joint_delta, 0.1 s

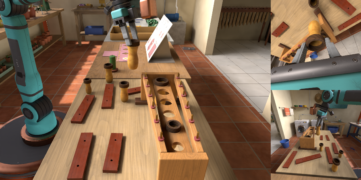R joints 26 -2 87 -1 77 5, 628 -280 303, 26 -15 -95, 51 86 0, 51. Camera 582 -1049 506, 7 87 -48, 100 -8 0

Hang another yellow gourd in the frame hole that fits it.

R519577395491528528490
